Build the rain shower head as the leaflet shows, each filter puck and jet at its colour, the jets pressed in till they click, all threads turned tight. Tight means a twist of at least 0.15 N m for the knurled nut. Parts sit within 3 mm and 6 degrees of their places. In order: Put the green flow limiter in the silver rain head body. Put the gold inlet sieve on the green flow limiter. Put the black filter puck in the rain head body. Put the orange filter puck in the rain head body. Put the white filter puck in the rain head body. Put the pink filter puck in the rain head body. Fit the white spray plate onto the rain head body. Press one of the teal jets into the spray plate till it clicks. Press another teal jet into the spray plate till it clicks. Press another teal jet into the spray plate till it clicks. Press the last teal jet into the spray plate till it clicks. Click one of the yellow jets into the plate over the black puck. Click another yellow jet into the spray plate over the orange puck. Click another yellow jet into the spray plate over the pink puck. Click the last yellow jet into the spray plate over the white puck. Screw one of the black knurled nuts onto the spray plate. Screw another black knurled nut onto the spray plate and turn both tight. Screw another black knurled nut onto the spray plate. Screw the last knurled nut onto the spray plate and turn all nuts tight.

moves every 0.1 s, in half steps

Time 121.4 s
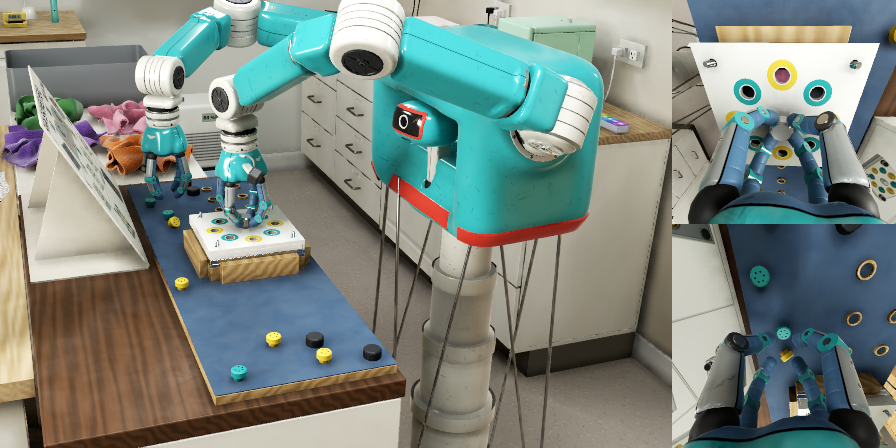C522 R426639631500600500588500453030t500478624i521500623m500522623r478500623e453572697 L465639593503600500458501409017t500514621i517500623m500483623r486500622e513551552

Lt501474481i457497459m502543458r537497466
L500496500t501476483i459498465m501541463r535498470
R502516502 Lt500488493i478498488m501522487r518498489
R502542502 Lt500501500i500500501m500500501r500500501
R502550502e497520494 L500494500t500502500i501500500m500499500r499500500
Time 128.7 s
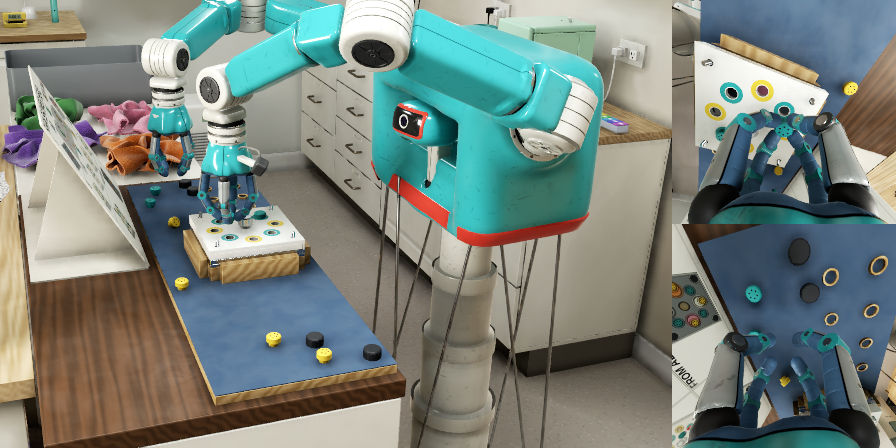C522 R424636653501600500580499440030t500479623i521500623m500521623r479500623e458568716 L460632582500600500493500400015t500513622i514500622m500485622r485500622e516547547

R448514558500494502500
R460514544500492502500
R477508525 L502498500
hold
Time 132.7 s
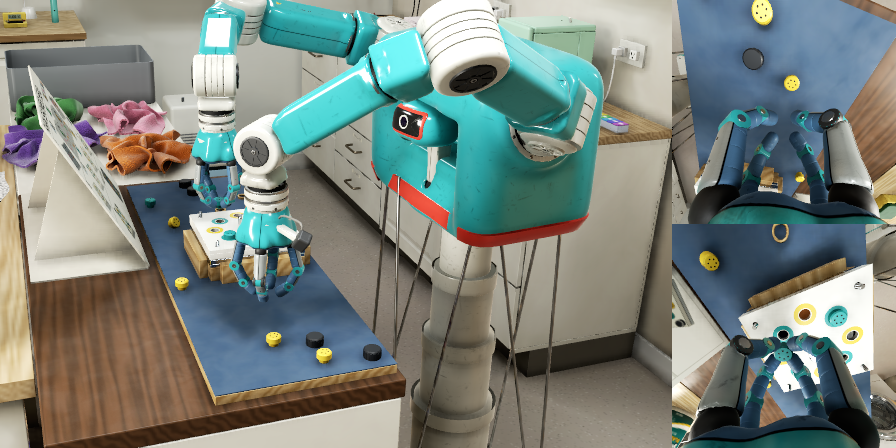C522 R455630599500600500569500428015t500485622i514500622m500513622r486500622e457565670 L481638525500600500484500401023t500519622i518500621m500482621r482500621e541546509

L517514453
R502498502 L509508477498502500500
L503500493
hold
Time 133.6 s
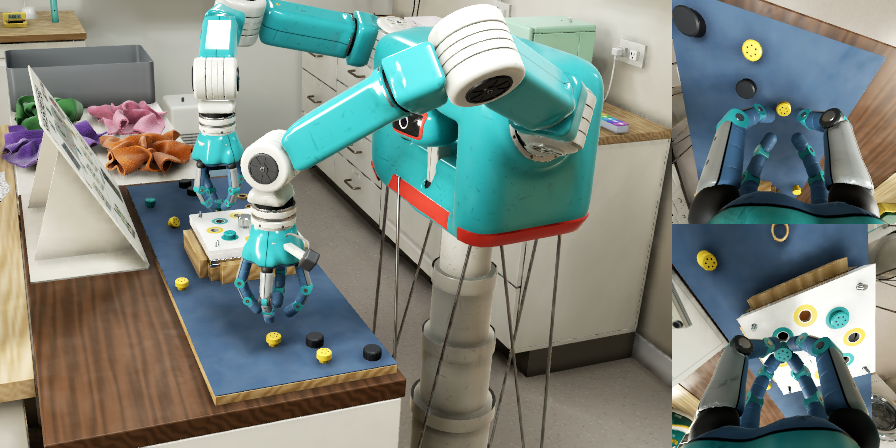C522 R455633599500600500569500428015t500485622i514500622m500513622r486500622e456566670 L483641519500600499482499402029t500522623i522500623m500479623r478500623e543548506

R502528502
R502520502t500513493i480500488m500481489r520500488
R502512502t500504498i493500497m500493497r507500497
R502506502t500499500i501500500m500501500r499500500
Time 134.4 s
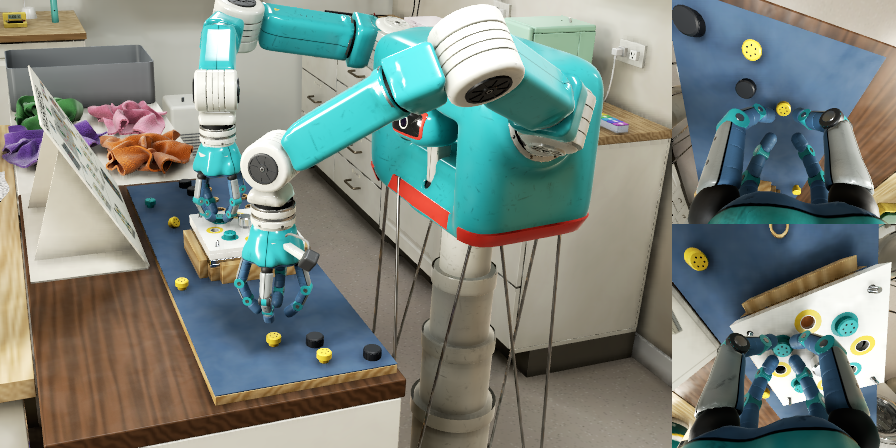C522 R455635599500600500569500428023t500481622i518500623m500517623r482500623e456568670 L483641519500600500482499402029t500522623i522500623m500479623r478500623e543548506

R500476502r504500501
R500488502i495500500m500495500r505500500
R500498500t500504500m500497499
R502504500t500513493i480500489m500481489r520500489
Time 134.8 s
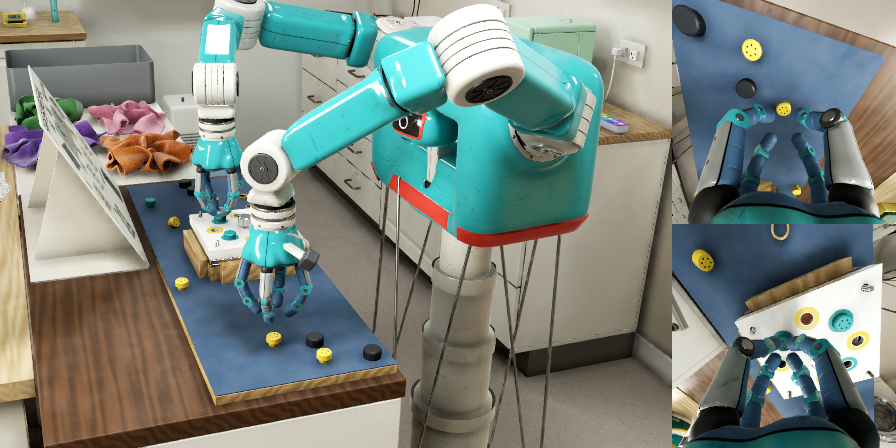C522 R455634599500600500569500428012t500487623i512500623m500512623r487500623e456567670 L483641519500600500482499402029t500522623i522500623m500479623r478500623e543548506

R502514502t500503500i498500500m500498500r502500500
R502520502t500507496i489500494m500489494r511500494e499506496
R502518500t500498502i504500502m500504502r496500502
R502518500t500501499i498500499m500499499r502500499
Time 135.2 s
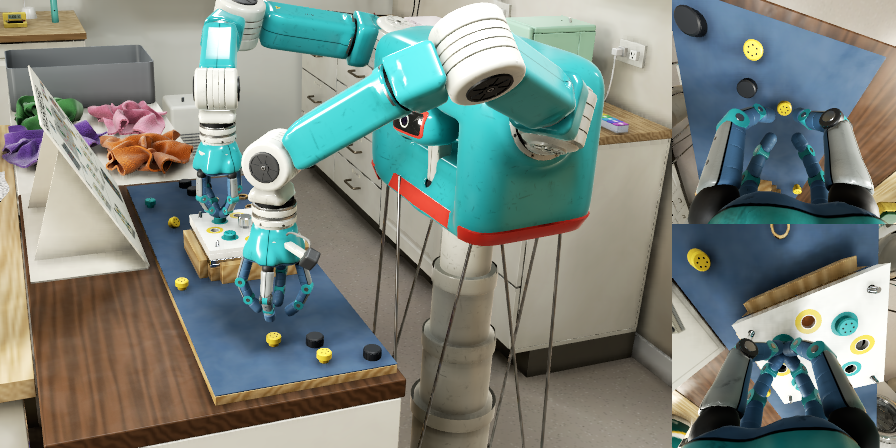C522 R455636599499600500569500428004t500490622i507500621m500508621r493500621e456568670 L483640519500600499482499402029t500522623i522500623m500479623r478500623e543548506

R502508500t500499501i500500501m500501501r499500501
R502498500t500497501i504500502m500503502r496500502
R502488500t500496501i506500502m500505502r494500502
R504480501t500497501i506500502m500505502r494500502
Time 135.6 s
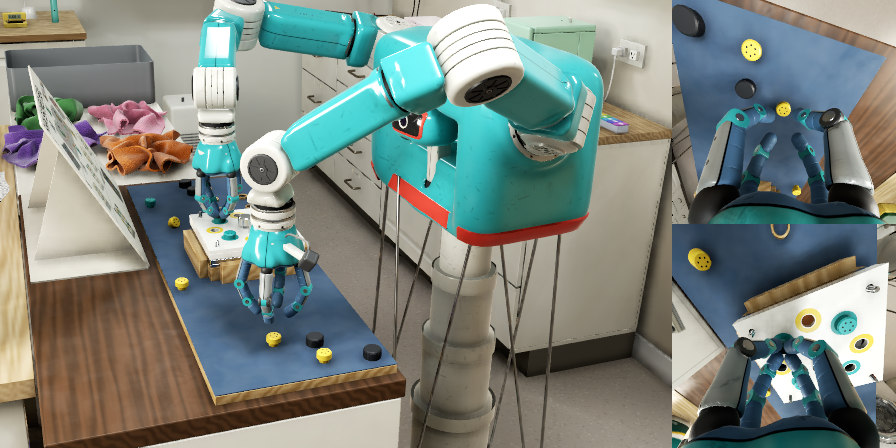C522 R455635599500600500569500428011t500487623i511500622m500511622r489500622e456567670 L483641519500600500482500402029t500522623i522500623m500479623r478500623e543548506

R502472502i504500501
R499472504t500496501i506500501m500506501r494500501
R483476523500494500500t500488500i513500500m500513500r487500500
R468484547500488500500t500484500i516500500m500516500r484500500
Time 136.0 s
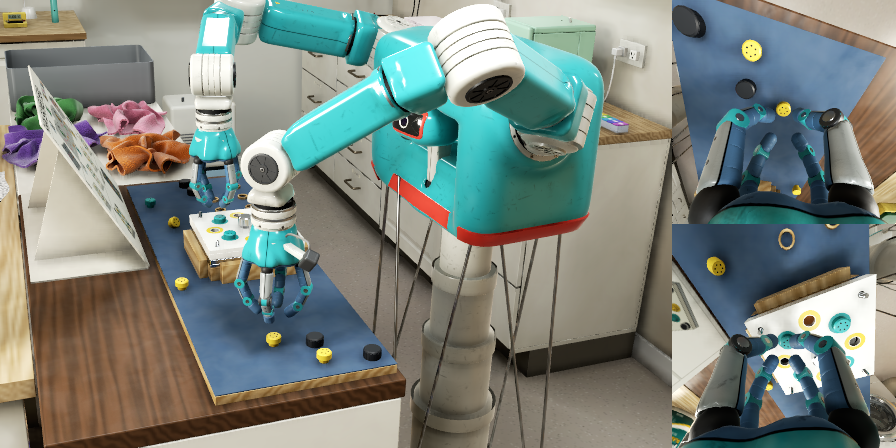C522 R453630601500600500570500429022t500482623i517500623m500517623r483500623e456565672 L483641519500600500482500402029t500522623i522500623m500479623r478500623e543548506

R455492567500486500500i513500500m500513500e490494560
R450498576500486500500
R449504578500486500500
R449508578500486500500
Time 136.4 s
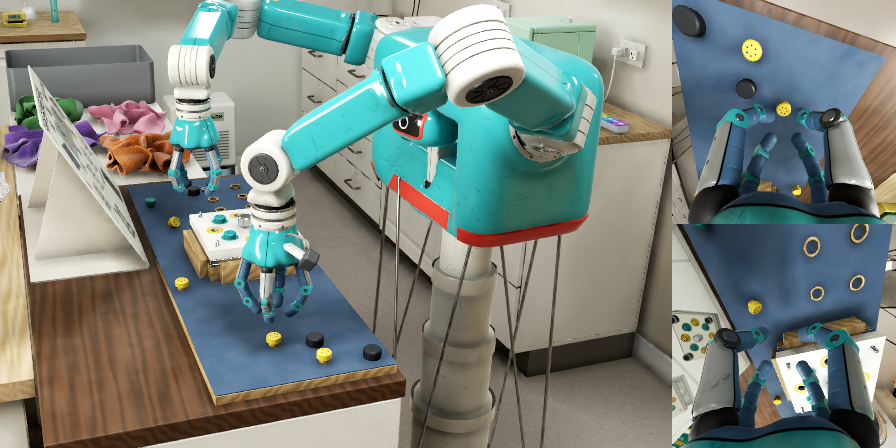C522 R441631618500600500578500438047t500470623i530500623m500530623r470500623e454565687 L483641519500600500482500402029t500522623i522500623m500479623r478500623e543548506

R446508576500486500500
R448510576500484500500t500501500i499500500m500499500r501500500e503504560
R448512576500484500500t500506499i491500498m500491498r508500498
R448516576500486500500t500501500i499500500m500499500r501500500
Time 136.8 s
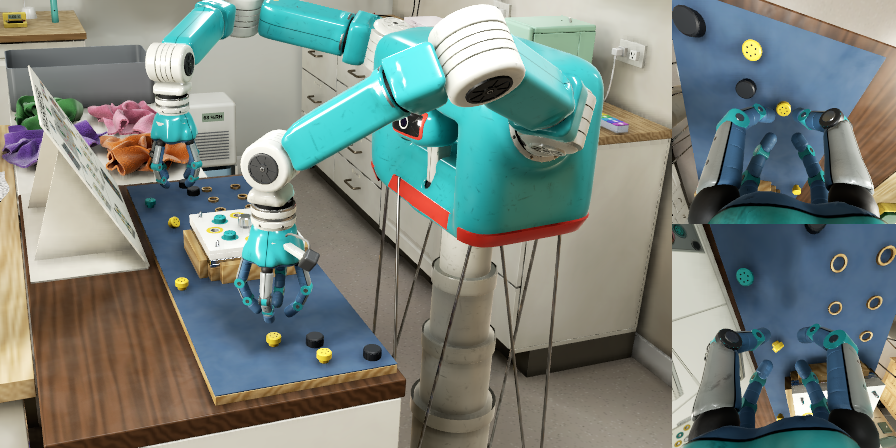C522 R429634634500600500585500447040t500473623i526500623m500526622r474500622e454567700 L483641519500600500482500402029t500522623i522500623m500479623r478500623e543548506

R450518572500486500500t500501500m500500501
R455518567500486500500t500499501i503500501m500502501r498500501
R465516552500486500500t500499500m500501500
R477514536500486502500
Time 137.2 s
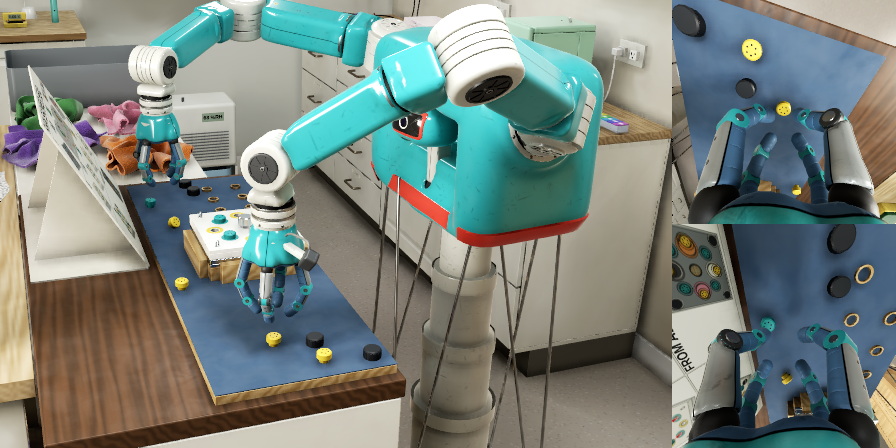C522 R420638647501600499590499456043t500472623i528500623m500528623r472500623e455571708 L483641519500600499482499402029t500522623i522500623m500479623r478500623e543548506

R489508520
hold
hold
hold
R502524500
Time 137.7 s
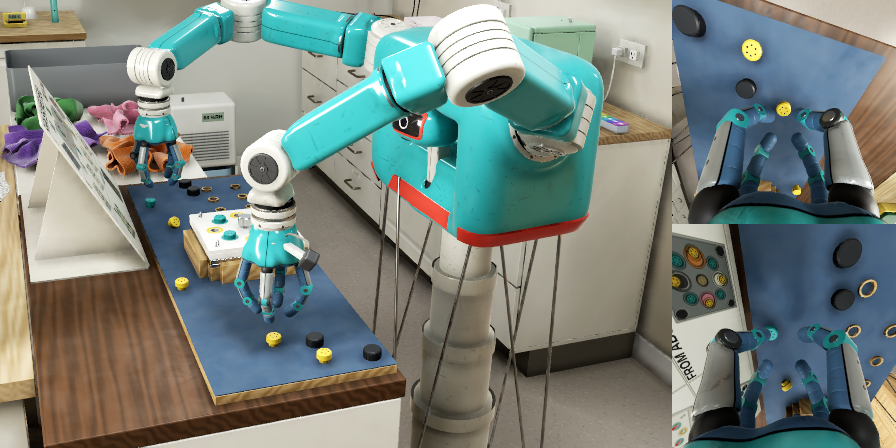C522 R419639648500600500591500458043t500471623i528500623m500528623r472500623e455572710 L483641519500600500482499402029t500522623i522500623m500479623r478500623e543548506

R502548500e495518491
R502550502
R502532502500500500500t500504500i495500500m500496500r505500500
R502518500t500505500i494500500m500495500
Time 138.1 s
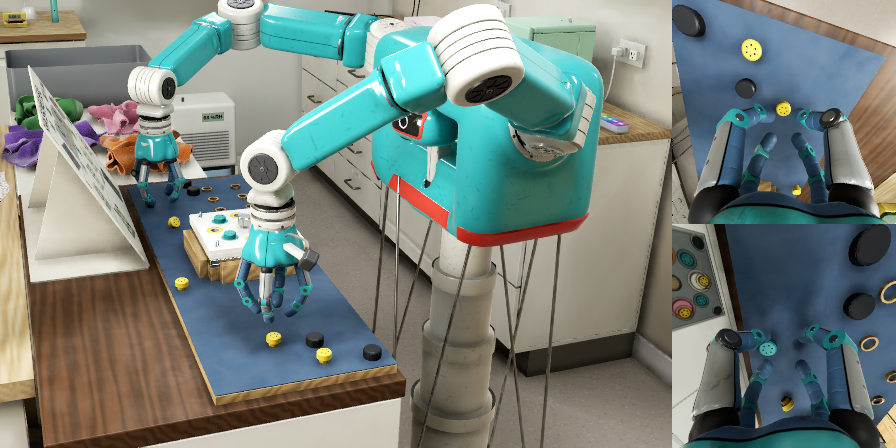C522 R419648648500600500591500458042t500472623i528500623m500527623r473500623e454575709 L483641519500600500482499402029t500522623i522500623m500479623r478500623e543548506

R498506498t500505500i494500500m500495500r505500500
Rt500503499i495500498m500495498r505500498
R500498500t500513495i480500491m500481492r520500491
R502498502t500520490i472500484m500472485r529500484
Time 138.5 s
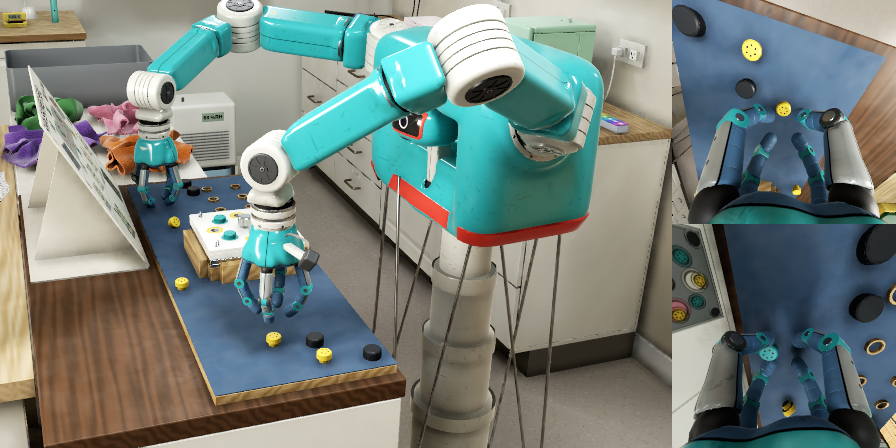C522 R418650648500600500591500458027t500478622i517500621m500518621r480500622e454576708 L483641519500600500482499402029t500522623i522500623m500479623r478500623e543548506

R502496502t500520489i476500485m500476485r527500484
R504490501t500517492i490500495m500490495r521500489
R508486499t500513494i499500500m500498500r515500493
R520488497t500509496i503500503m500503502r510500496
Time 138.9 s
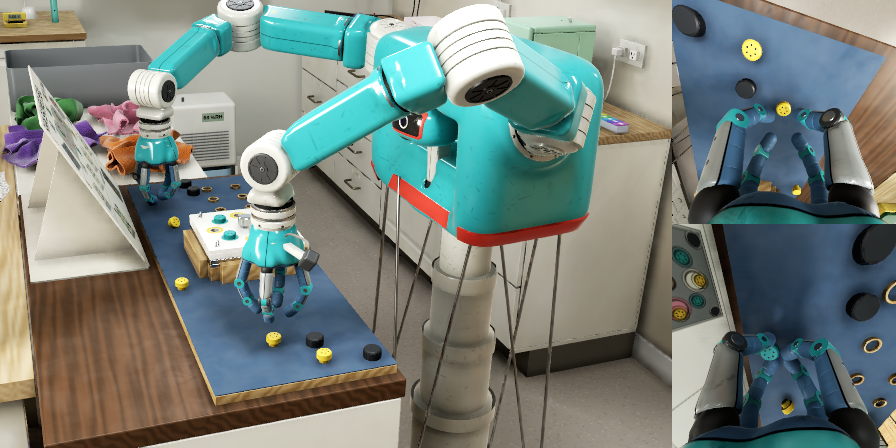C522 R419649648500600500591500458016t500478622i505500616m500507616r483500621e454576708 L483641519500600500482499402029t500522623i522500623m500479623r478500623e543548506

R532494495t500507498i506500504m500505503r507500498
R526502496t500505498i507500503m500507503r504500498
R512508498i507500503m500506503r503500499
Rt500503499i508500503m500507503r501500500
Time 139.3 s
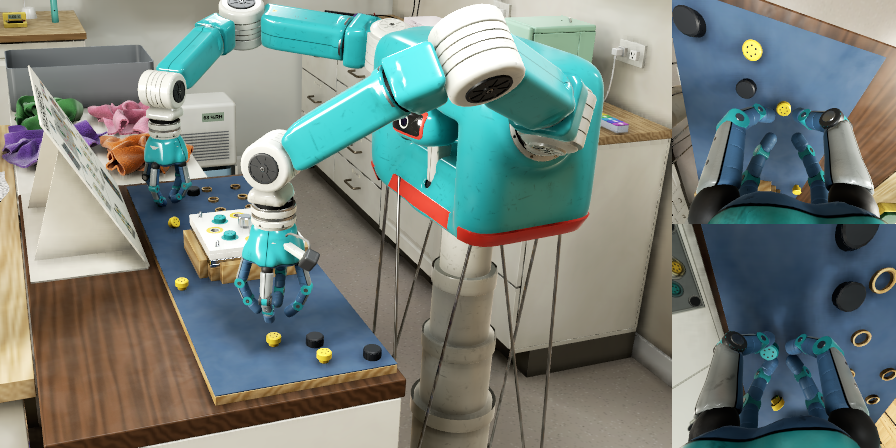C522 R424649647500600500591500458023t500477623i512500620m500514620r481500622e455575709 L483641519500600499482499402029t500522623i522500623m500479623r478500623e543548506

Rt500498500i511500503m500511503r495500500
R500498502t500495500i513500502m500512502r492500500
Rt500495500m500510501r492500500
Rt500496500i507500501m500506501
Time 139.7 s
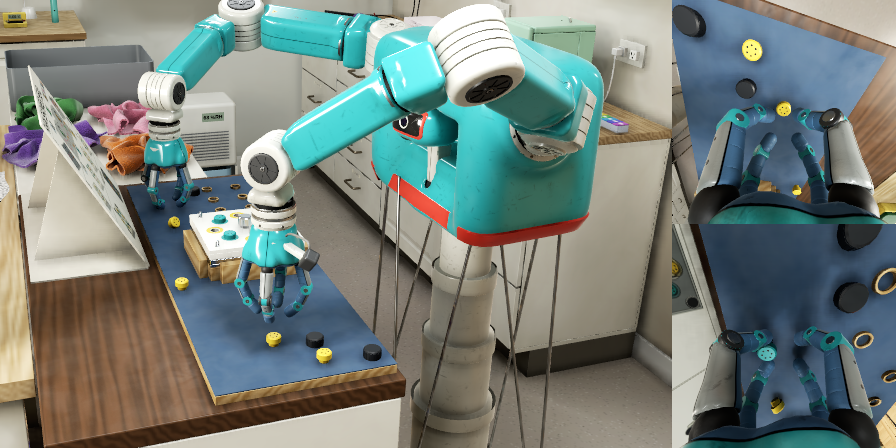C522 R423650647500600500591500458039t500473623i525500622m500525623r474500623e454576709 L483641519500600499482499402029t500522623i522500623m500479623r478500623e543548506

Rt500498500
Rr499500500
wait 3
R495496497
R487496494
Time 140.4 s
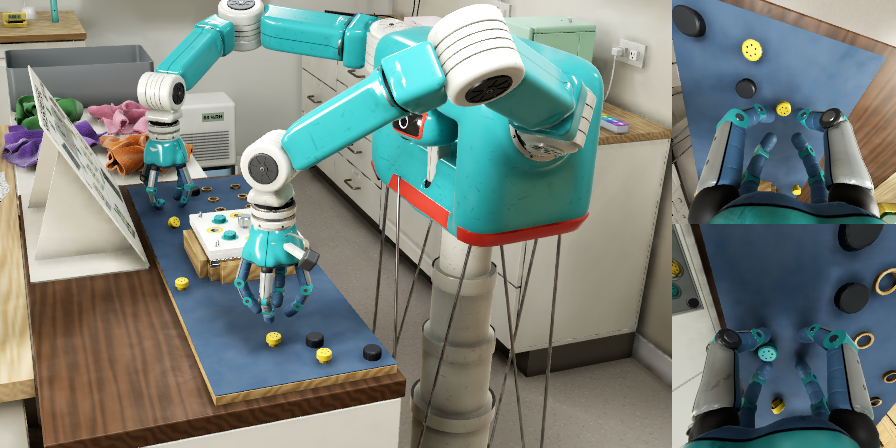C522 R423650647500600500591500458043t500471623i528500623m500528623r471500623e454576709 L483641519500600499482499402029t500522623i522500623m500479623r478500623e543548506

R485498494
R485498496
R492498497
hold
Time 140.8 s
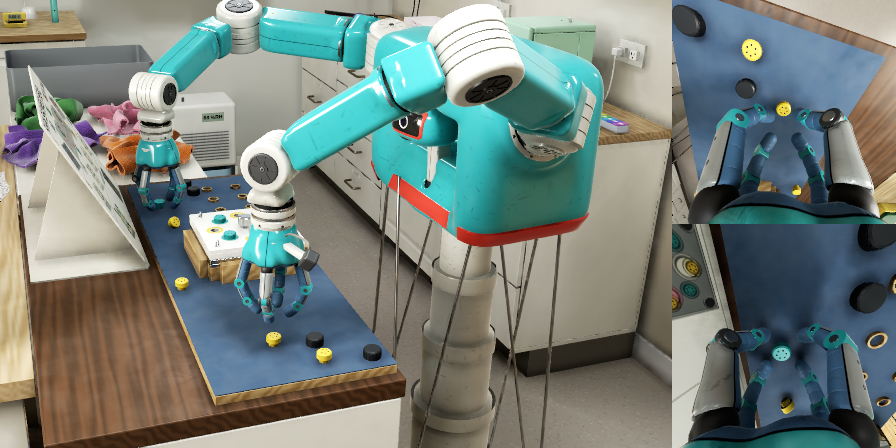C522 R420650646500600500591500458043t500471623i528500623m500528623r471500623e454577707 L483641519500600499482499402029t500522623i522500623m500479623r478500623e543548506

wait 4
R500496502
hold
hold
hold
R500498500
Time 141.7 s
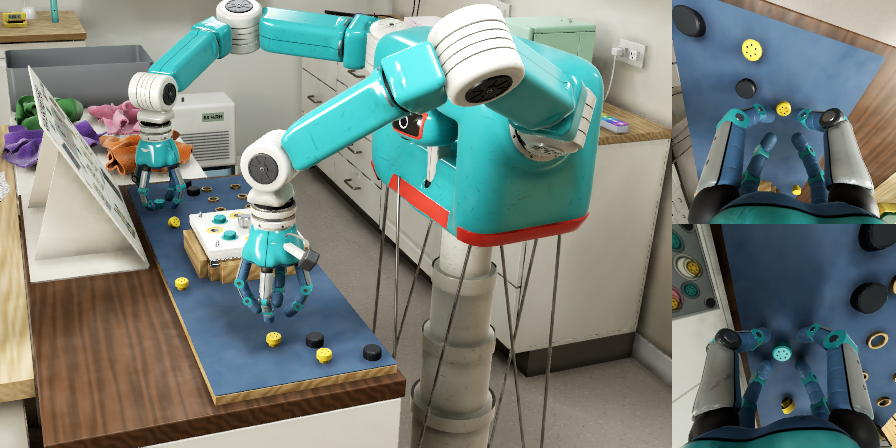C522 R420650646500600500591500458043t500471623i528500623m500528623r471500623e454577707 L483641519500600500482499402029t500522623i522500623m500479623r478500623e543548506

R500498500500502500500t500504500i496500500m500496500r503500500
Rt500512500i488500500m500488500r511500500
R502496500i488500500m500488500r511500500
Rt500505500i494500500m500494500r511500500
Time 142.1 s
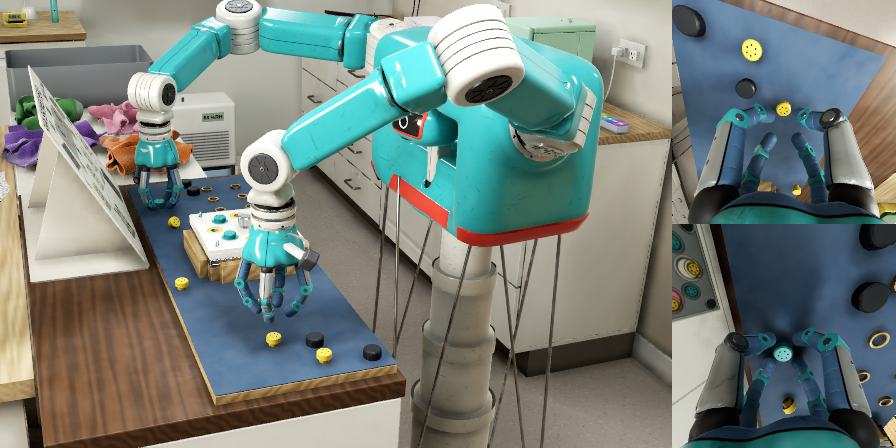C522 R419650646500600500590500457026t500481623i520500624m500520624r479500623e454577707 L483641519500600500482499402029t500522623i522500623m500479623r478500623e543548506

Rt500504500i495500500m500495500r505500500
Rt500503499i495500498m500494498r504500498
Rt500513493i480500489m500480489r517500490
Rt500504498i493500497m500493497r506500498
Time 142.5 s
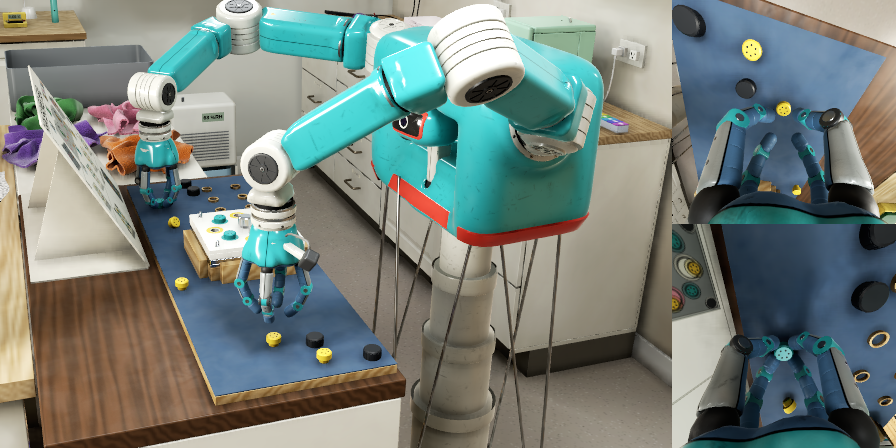C522 R419650646500600500590500457017t500485622i515500622m500514623r485500622e454577707 L483641519500600500482499402029t500522623i522500623m500479623r478500623e543548506

Rt500511495i484500492m500484492r516500493
Rt500518489i474500483m500474482r526500483
Rt500522486i469500478m500469477r531500478
Rt500520487i471500480m500471479r528500480
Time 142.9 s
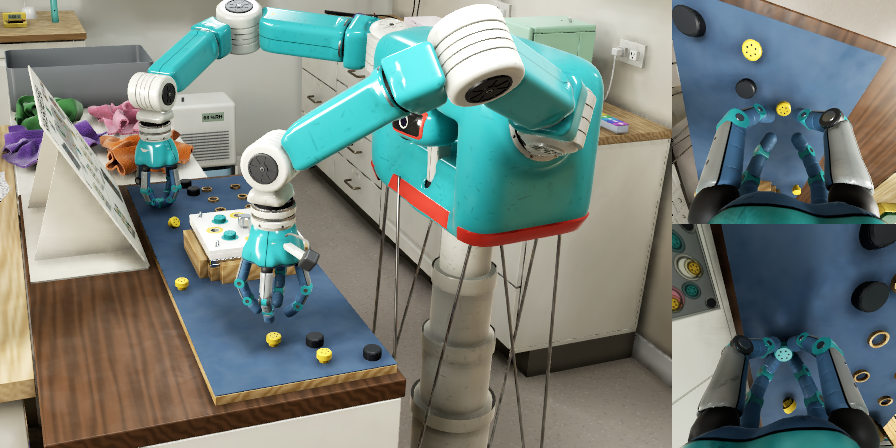C522 R419650646500600500591500457015t500486622i514500622m500513622r486500622e454577707 L483641519500600500482499402029t500522623i522500623m500479623r478500623e543548506

Rt500519489i473500482m500473482r527500482
Rt500518490i474500483r526500483
Rm500474483r525500483
Rt500517490i475500484r525500484
Ri476500485m500476484r524500485
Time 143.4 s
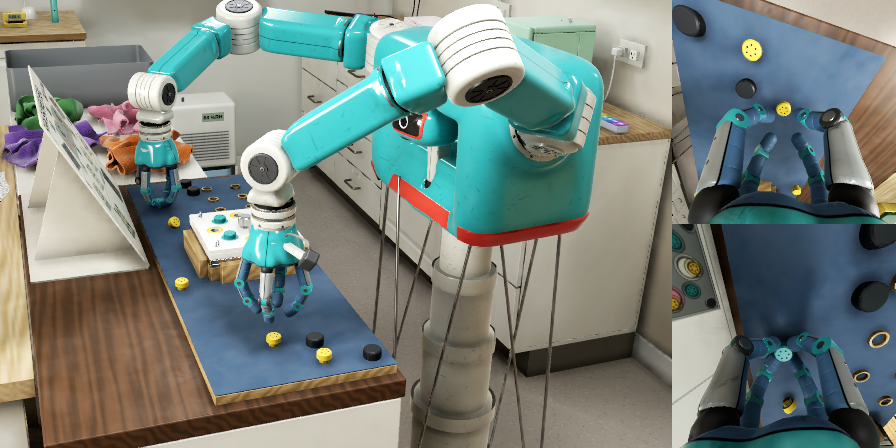C522 R419650646500600500591500457015t500485622i514500622m500513622r486500622e454577707 L483641519500600500482499402029t500522623i522500623m500479623r478500623e543548506

R502484500t500516491i477500486m500477486r523500486
R504470497500502500500t500515491i478500486m500478486r522500486
R519464481500506500500i478500487m500478487r522500487
R541464462500508500500t500514492i479500487m500479487r521500487e500476484
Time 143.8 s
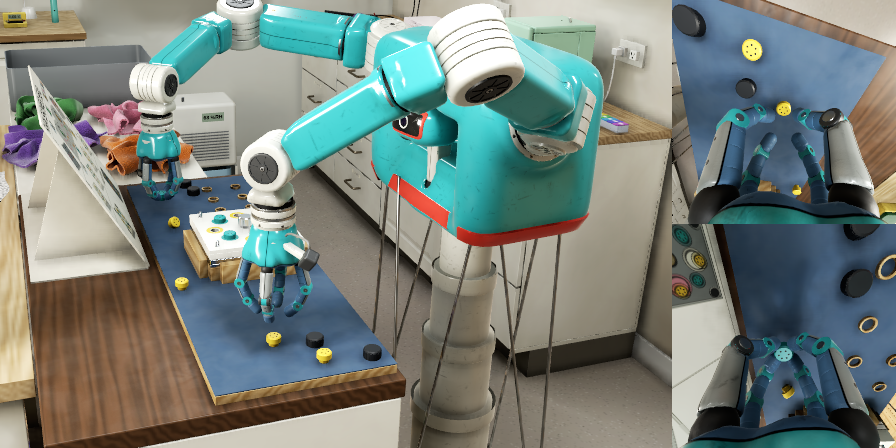C522 R421645644500600500590500456015t500485622i514500622m500514622r486500622e454575706 L483641519500600499482499402029t500522623i522500623m500479623r478500623e543548506

R557464447500510500500e498474474
R564464438500510500500e497478464
R568466436500510500500e499478462
R569468433500512500500
